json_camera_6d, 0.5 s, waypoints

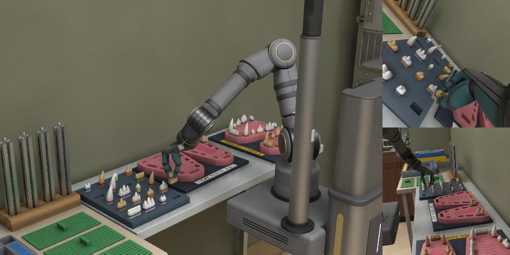R -58 137 1718, 1 94 34, -73 -23 65, 9, tips 13 26 104, 18 47 105, 3 48 105. Base. Camera 1605, 0 -94 -34
{"arm": {"position": [-0.058, 0.137, 1.718], "rotation": [-0.686, 0.251, -0.683, -0.728, -0.230, 0.646], "gripper": 0.009, "thumb": [0.013, 0.026, 0.104], "index": [0.018, 0.047, 0.105], "middle": [0.003, 0.048, 0.105]}, "base": [0.000, 0.000, 0.000]}

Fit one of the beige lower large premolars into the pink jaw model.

{"arm": {"position": [-0.067, 0.054, 1.876], "rotation": [-0.171, 0.338, -0.926, -0.985, -0.055, 0.162], "gripper": 0.000, "thumb": [0.014, 0.034, 0.102], "index": [0.017, 0.042, 0.104], "middle": [0.003, 0.046, 0.104]}, "base": [0.000, 0.000, 0.000]}
